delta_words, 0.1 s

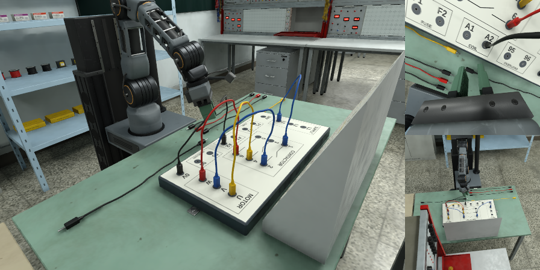R 6 314 744, 29 96 -8, -8 -5 -99, 22. Base. Camera 431, -2 46 89, 100 5 0

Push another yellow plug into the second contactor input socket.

R right 7 up 10 away 13 ccw 6 tipleft 7 B500500500
